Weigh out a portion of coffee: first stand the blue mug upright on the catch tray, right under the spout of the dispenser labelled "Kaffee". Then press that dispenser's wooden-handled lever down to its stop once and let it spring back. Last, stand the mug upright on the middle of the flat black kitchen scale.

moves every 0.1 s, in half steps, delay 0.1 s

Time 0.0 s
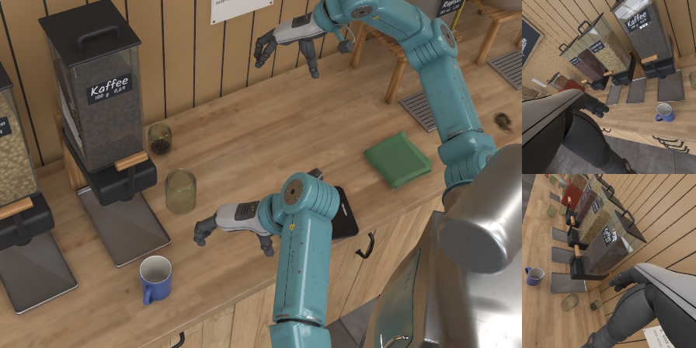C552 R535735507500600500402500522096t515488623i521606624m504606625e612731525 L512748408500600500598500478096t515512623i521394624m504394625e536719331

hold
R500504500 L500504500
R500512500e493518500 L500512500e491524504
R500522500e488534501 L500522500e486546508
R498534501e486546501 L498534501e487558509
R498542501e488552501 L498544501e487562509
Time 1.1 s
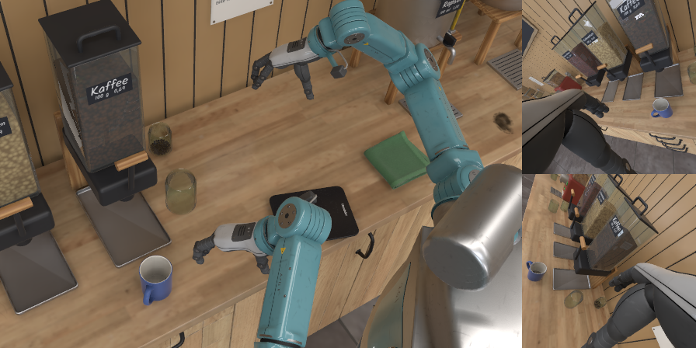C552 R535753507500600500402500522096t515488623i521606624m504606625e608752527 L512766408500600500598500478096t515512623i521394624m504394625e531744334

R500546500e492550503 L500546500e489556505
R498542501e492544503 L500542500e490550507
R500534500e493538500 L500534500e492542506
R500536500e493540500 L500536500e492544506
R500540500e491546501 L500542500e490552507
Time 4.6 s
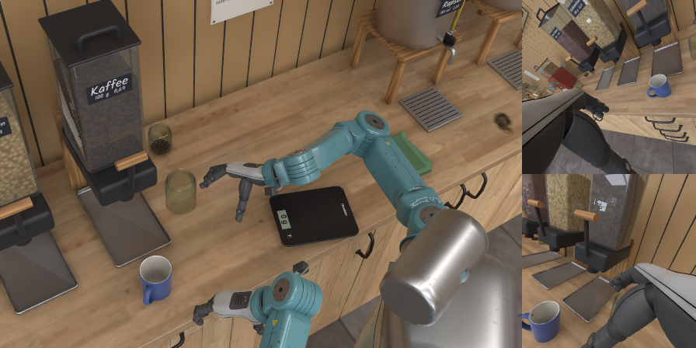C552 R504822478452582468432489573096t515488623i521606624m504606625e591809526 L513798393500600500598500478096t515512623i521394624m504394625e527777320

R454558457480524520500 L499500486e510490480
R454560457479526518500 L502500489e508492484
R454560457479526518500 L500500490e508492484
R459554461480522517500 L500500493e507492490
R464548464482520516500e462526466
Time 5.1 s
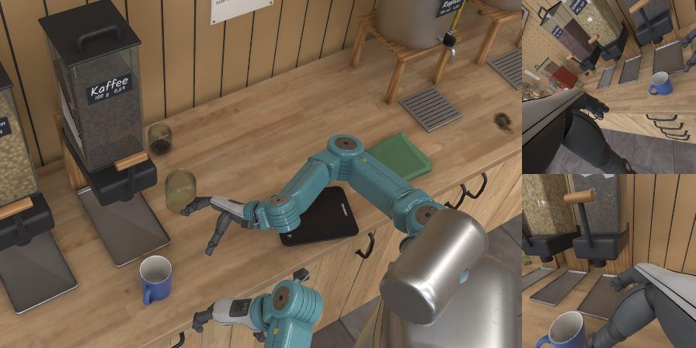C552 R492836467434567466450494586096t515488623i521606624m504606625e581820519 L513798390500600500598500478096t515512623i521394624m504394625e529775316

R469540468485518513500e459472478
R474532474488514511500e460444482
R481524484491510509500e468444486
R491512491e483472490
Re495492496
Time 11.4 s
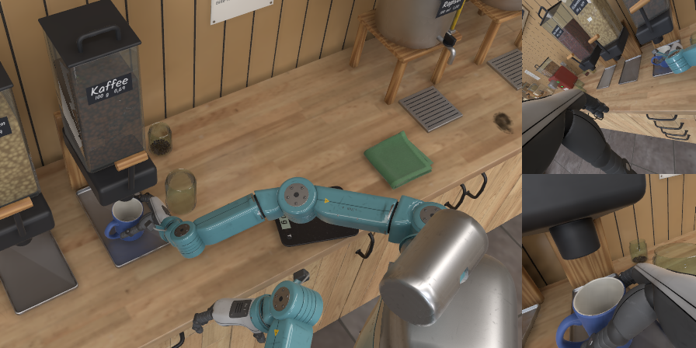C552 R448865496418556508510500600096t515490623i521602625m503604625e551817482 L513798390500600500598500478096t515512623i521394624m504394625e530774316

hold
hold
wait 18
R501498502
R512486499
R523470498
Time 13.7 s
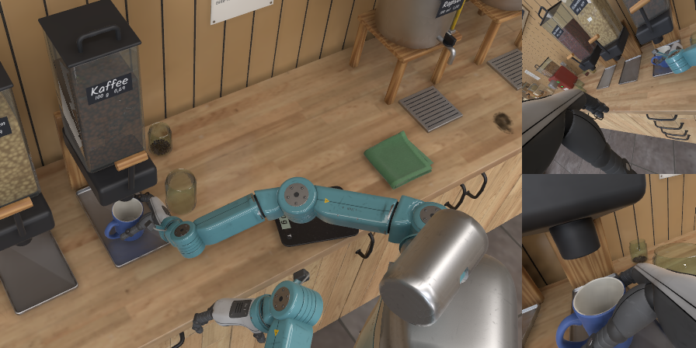C552 R448865496418556508510500600096t515488623i521606624m504606625e552816484 L513798390500600500598500478096t515512623i521394624m504394625e530774316

R533456498
R540448498
R548440497502498499500e526446556
R554436500506494495500
R561432502510490493500
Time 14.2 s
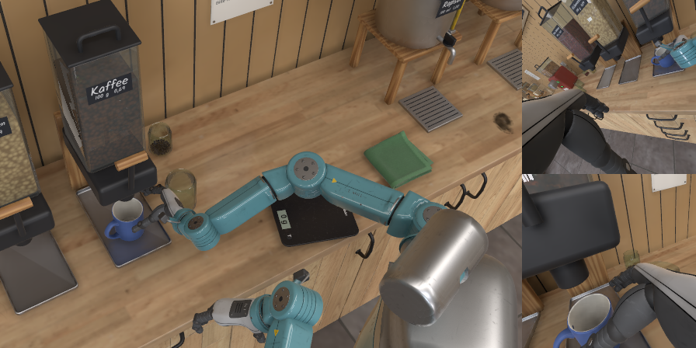C552 R459851496418556508509498600096t515488623i521606624m504606625e558803498 L513798390500600500598500478096t515512623i521394624m504394625e530774316

R566428506513486491500
R566424506516482488500
R564422503519478486500
R553424498521476485500
R541426495523476483500
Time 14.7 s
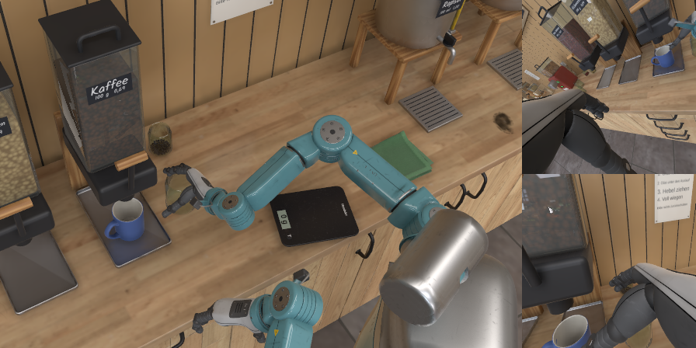C552 R476832497423563504492484598096t515488623i521606624m504606625e573788513 L513798390500600500598500478096t515512623i521394624m504394625e530774316

R523426491523476483500
R511426487521476485500e529452506
R498424487521476485500e519452496
R487424485521476485500
R474424484521478485500
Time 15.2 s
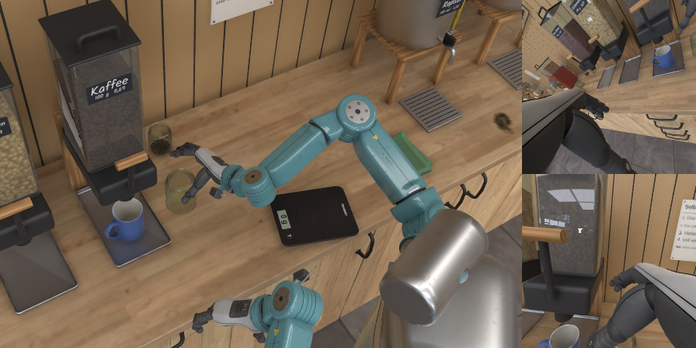C552 R481812494432573502467467589096t515488623i521606624m504606625e579776514 L513798390500600500598500478096t515512623i521394624m504394625e530774316

R468426484521480487500
R471440487516484491500
R480458493510488493500
R488478497505494496500
hold
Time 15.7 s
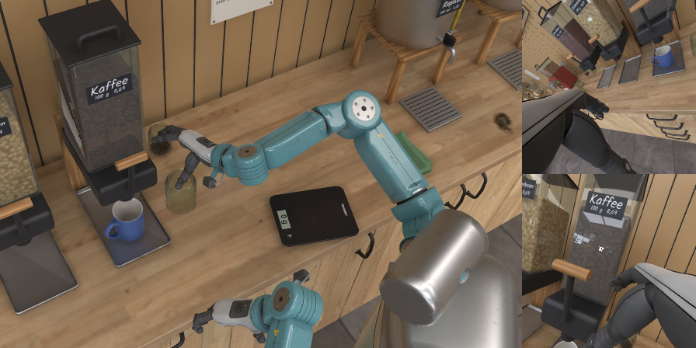C552 R474797490439579503451460577096t515488623i521606624m504606625e578770509 L513798390500600500598500478096t515512623i521394624m504394625e530774316

hold
hold
hold
hold
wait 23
R485500489
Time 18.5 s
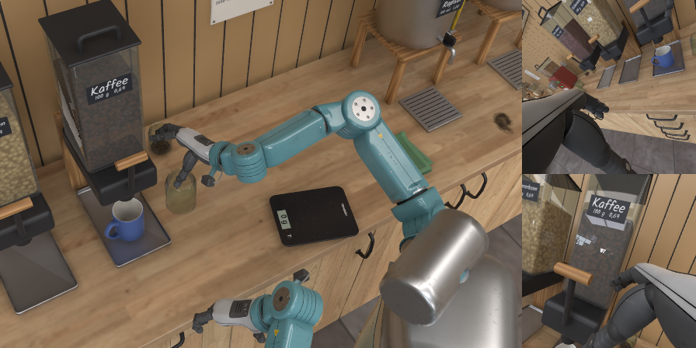C552 R474796490439579503451459577096t515488623i521606624m504606625e578770509 L513798390500600500598500478096t515512623i521394624m504394625e530774315

R466500478
R449500468
R438500463
R439502460
R450502459501500502500
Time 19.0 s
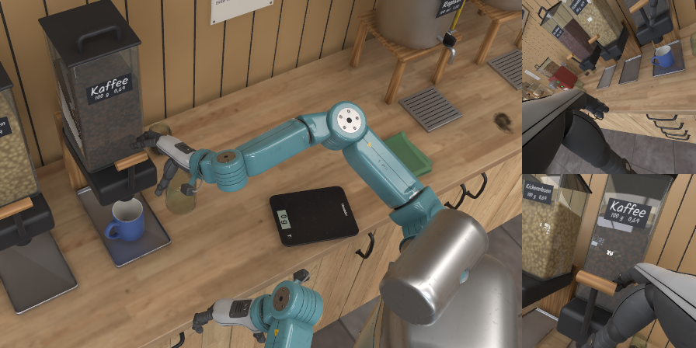C552 R461797482439580503451460577096t515488623i521606624m504606625e566771497 L513798390500600500598500478096t515512623i521394624m504394625e530774316

R476508458504500502500
R503514456506500505500
R521520455511500509500
R527528448515498511500i501494502
R527536446520498510500i500491504e494496485
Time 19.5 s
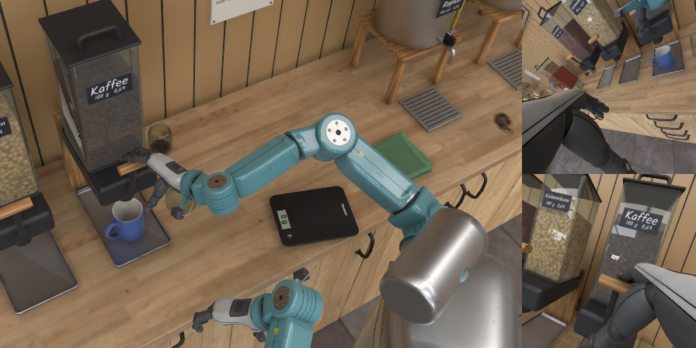C552 R461800472435575509454451574096t515488623i521614621m504606625e563771492 L513798390500600500598500478096t515512623i521394624m504394625e530774316

R528542447520498510500i500489505
R528550450520498510500i500487505
R526558451519498509500i500483507
R521562457514498505500i499482507
R517560465508498501500i499481506
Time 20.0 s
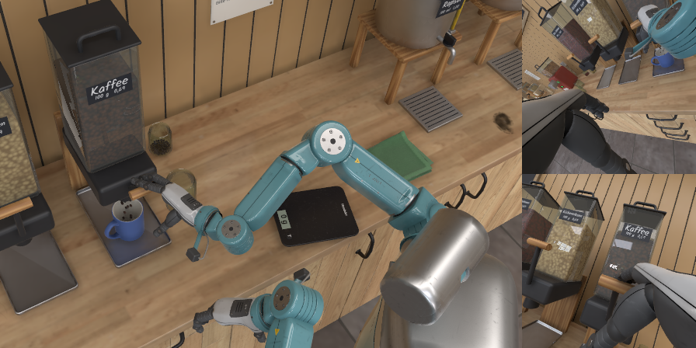C552 R467808463427565521461435565096t515488623i523613621m504606625e559773487 L513798390500600500598500478096t515512623i521394624m504394625e530774315

R512554472506498498500i498480507
R508548477503498498500i498479507
Ri497479506
Ri497476507
Ri496473508
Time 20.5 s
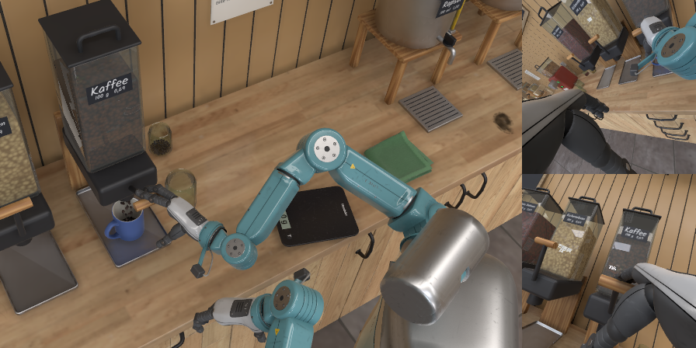C552 R468812460425562523463432563096t515488623i523614621m504607625e558775485 L513798390500600500598500478096t515512623i521394624m504394625e530774315

Ri496471508
Ri496470508m499498500
Ri496470508
Ri496469507
R498520494497498492500
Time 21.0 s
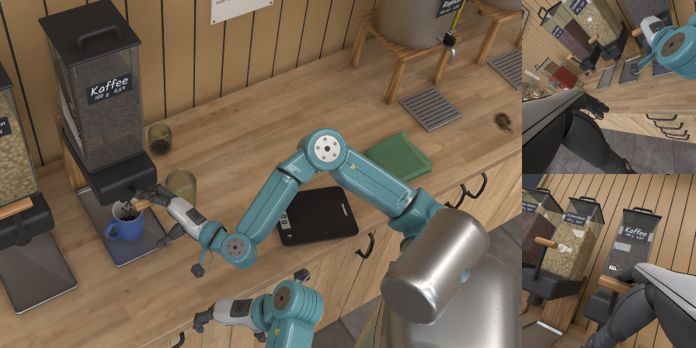C552 R468811460425562523463432563096t515488623i522612622m504606625e558775485 L513798390500600500598500478096t515512623i521394624m504394625e530774315

R492504503493496490500
R483486517488496487500m500501500
R473468534483498483500
R467466544477498482500i499484503
R464472549474498482500i499489502
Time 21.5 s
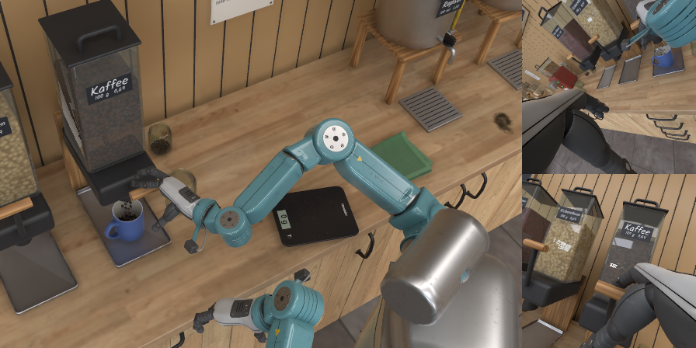C552 R463801468431571514457444571096t515488623i519594628m504606625e562771490 L513798390500600500598500478096t515512623i521394624m504394625e530774315

R465480553477498482500i500493501
R470488557482498486500i500494501
R499498553489498491500i500496501
R536506546i499498500
R567506545497500500500i499501500
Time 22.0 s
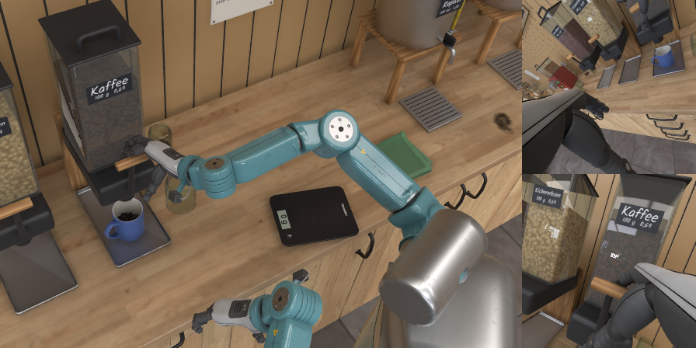C552 R460797482439579503451459577096t515488623i521595627m504606625e567771497 L513798390500600500598500478096t515512623i521394624m504394625e530774316

R580508545496502501500i499503499
R577532540491508504500i499505499
R569558536487516509500i501510497
R554576530482522513500i501510497
R538584524478524514500i501508498e508536524
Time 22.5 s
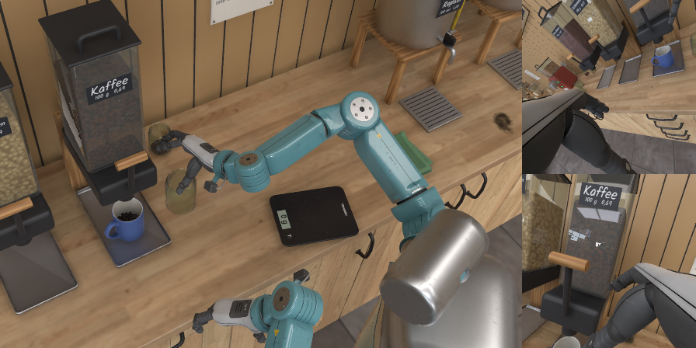C552 R479807492434575502462464585096t515488623i520600626m504606625e579775513 L513798390500600500598500478096t515512623i521394624m504394625e530774315

R520584517476526515500i501506498e494536512
R506580515476526515500
R492578513476524515500
R478576511476524515500
R460578507477526517500
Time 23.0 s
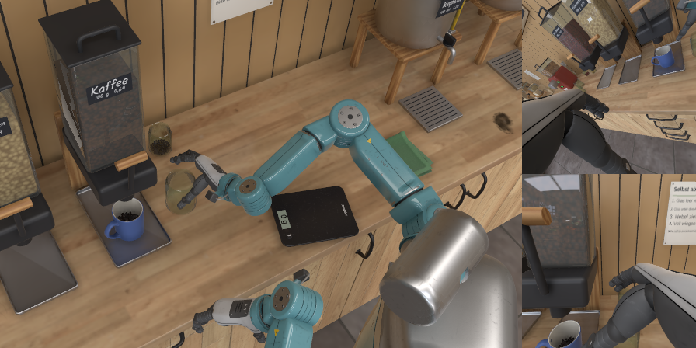C552 R479828496425566503487481597096t515488623i521605624m504606625e574786513 L513798390500600500598500478096t515512623i521394624m504394625e530774316

R446580500479526515500
R438576496481522514500
R438570493482518513500
R448556493485514511500
R461538494490510507500
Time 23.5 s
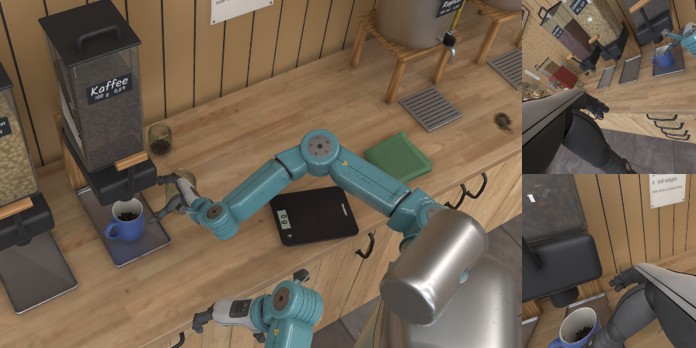C552 R463847496418557507508498600096t515488623i521606624m504606625e560801501 L513798390500600500598500478096t515512623i521394624m504394625e530774316

R478520497495506504500
R492508499
hold
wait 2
R500498500
hold
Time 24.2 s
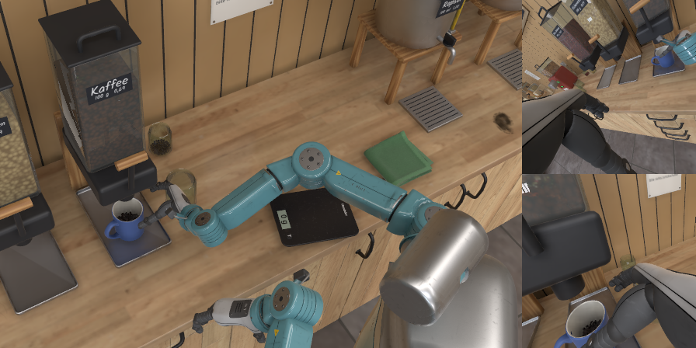C552 R460849495418556508510500599096t515488623i521606624m504606625e558803498 L513798390500600500598500478096t515512623i521394624m504394625e530774316

hold
hold
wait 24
R488514501
R477528502
R470540502
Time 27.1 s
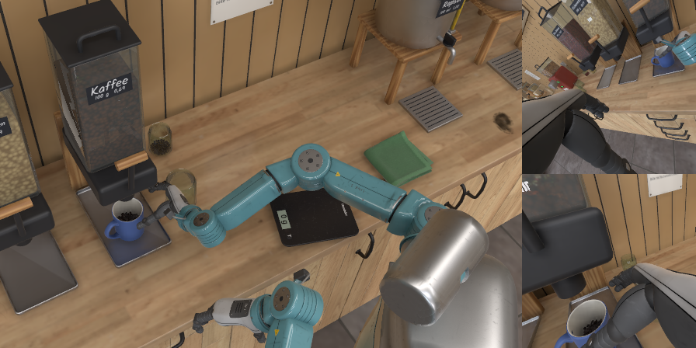C552 R458852496418556508510500599096t515488623i521606624m504606625e556805495 L513798390500600500598500478096t515512623i521394624m504394625e530774316

R468544504
R471540504
R474534502t500507501i500493501m501497500
R478528501t500509501i500491501m501495500
R483524500t500508501i500492501m500495500
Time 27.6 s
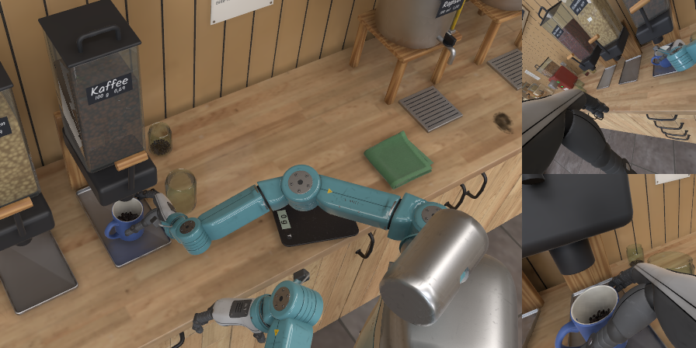C552 R450862496418556508510500599093t515494624i521599625m504604625e552814486 L513798390500600500598500478096t515512623i521394624m504394625e530774316

R487518502t500506500i500494500m500495500
R491514501t500506500i500494500m500495500
R493508500t500505500i500495500m500495500
Rt500506500i500495500m500495500
Rt500506500i500494500m500495500
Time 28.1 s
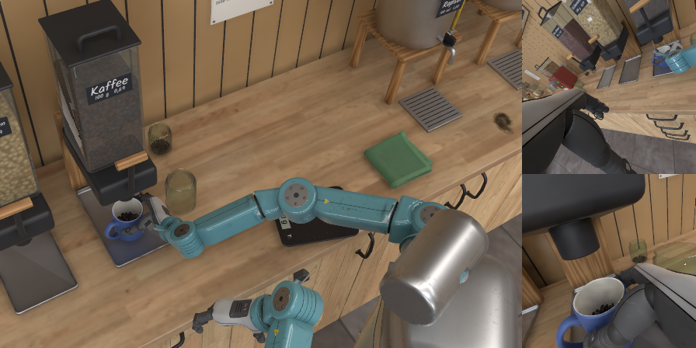C552 R448865497418556508510500599078t516501624i521592625m504597625e551817481 L513798390500600500598500478096t515512623i521394624m504394625e530774316

Rt500501500i500499500m500495500
Rm500495500
Rm500495500
Rt500502500m500500501
Rt500516500i500490500m500496500
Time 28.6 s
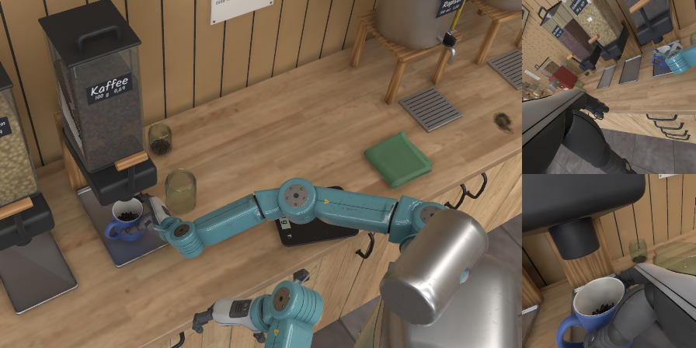C552 R448865497418556508510500599074t516502624i521592625m504591625e551817481 L513798390500600500598500478096t515512623i521394624m504394625e530774316

Rt501530498i499480500m500491499
Rt502540494i499474498m500486498
Ri499474498
R500498500t502540493i500473497m500486498
R500486500
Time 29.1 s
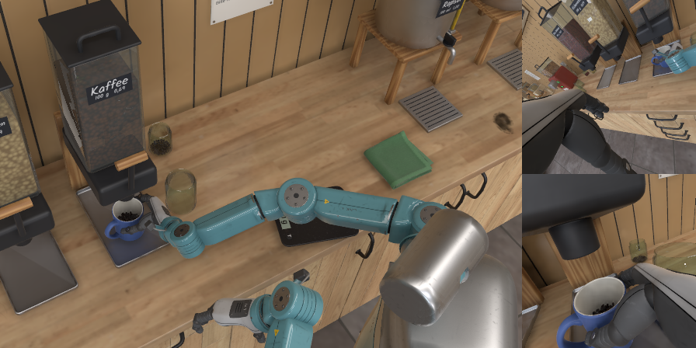C552 R448865496418556508510500599070t515505624i521590625m504591625e551817481 L513798390500600500598500478096t515512623i521394624m504394625e530774316

R500472500
R501462502
R501460502
R500474500t505540493
hold
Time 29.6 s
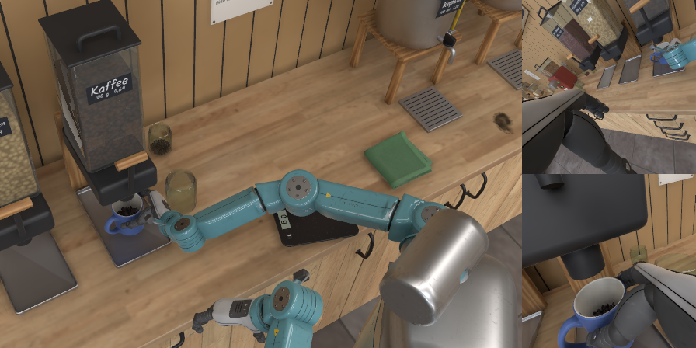C552 R448858497418556508510500599070t513505624i521590625m504591625e552813484 L513798390500600500598500478096t515512623i521394624m504394625e530774316

hold
hold
R519498489500504500500
R539496476500508500500t506540493i499473498
R561494465500514500500
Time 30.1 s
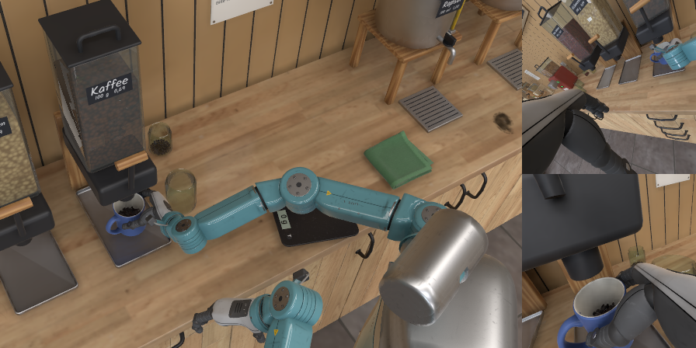C552 R450858495418556510512500599070t514505625i521590625m504591625e552812485 L513798390500600500598500478096t515512623i521394624m504394625e530774316

R577492456500518500500
R587492449500520500500e505480514
R590492447500522500500e500480503
R594492449500524500500e494472492
R596494455500526500500e490462480
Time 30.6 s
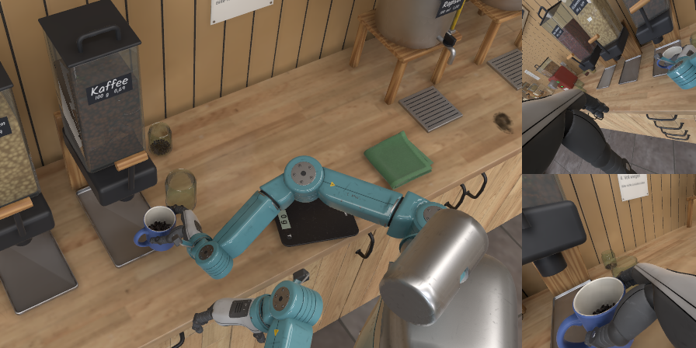C552 R475856482421556526531500595070t516505625i521590625m504590625e553805489 L513798390500600500598500478096t515512623i521394624m504394625e530774316

R598492461500528500500e488458474
R600494467499530498500e490460473
R601496476500534497500e493480480
R601494483502536499500e493478478
R600496494500536500500e495464476
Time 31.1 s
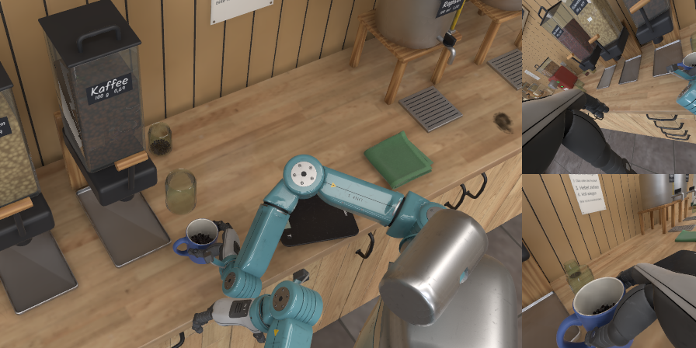C552 R502855475431556546556500583070t516505625i521590625m504590625e551797484 L513798390500600500598500478096t515512623i521394624m504394625e530774316

R594494503500538500500e497458475
R589496514502538499500e502464489
R585498522500538497500e504476499
R580498531499538498500e509484516
R574498537500538500500e512484523
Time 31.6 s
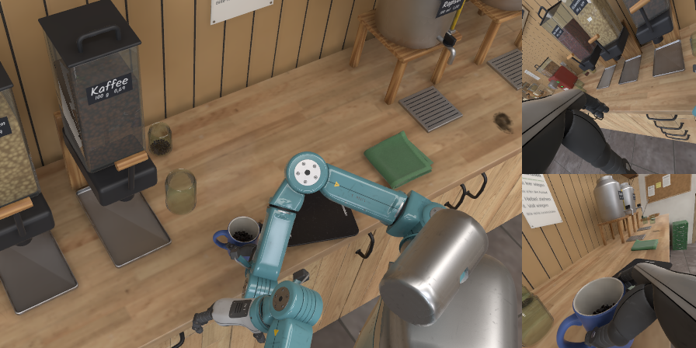C552 R526854480450556566580500560070t516505625i521590625m504590625e552789482 L513798390500600500598500478096t515512623i521394624m504394625e530774315

R571498542500538500500e513472518
R569498546500538500500e515460511 Le500500500
R569498551500540500500e519470523
R569496554500540500500
R567498555499538498500
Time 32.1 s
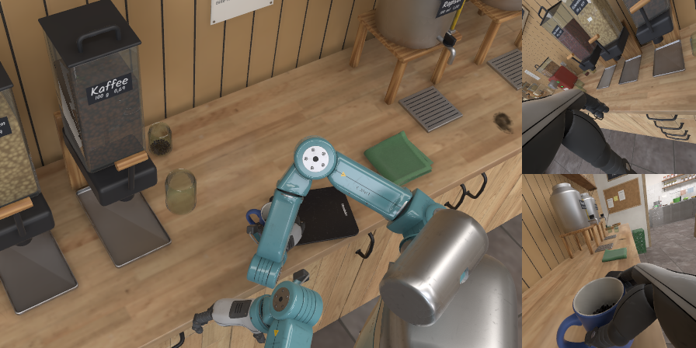C552 R545854493475556579596501529070t516505625i521590625m504590625e557782490 L513798390500600500598500478096t515512623i521394624m504394625e530774316

R565498554499536498500
R568496552502536499500
R568496549502536499500
R567496545500534500500e550504562
R564496540500532500500
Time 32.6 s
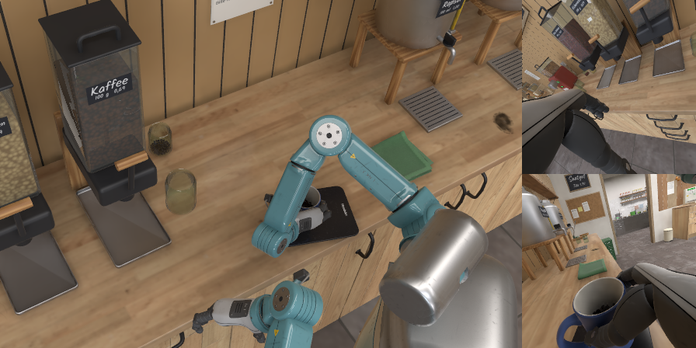C552 R564854508503556583600500497070t516505625i521590625m504590625e569782506 L513798390500600500598500478096t515512623i521394624m504394625e530774316

R558502532502528499500t503539493
R548510525502524499500
R532522516500516500500
R519532509500508500500
R507530502
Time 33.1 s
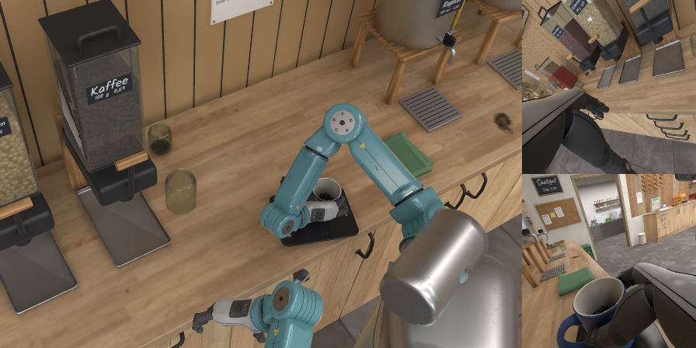C552 R576858514518556581598500478070t515505625i521590625m504590625e576785514 L513798390500600500598500478096t515512623i521394624m504394625e530774316

R500524500t502530496i500480499m500490499
R499514498t501510500i500493500m500497500
Rt500499500i500501500m500501500
Rt500499500
Rt500499500i500502500m500502500
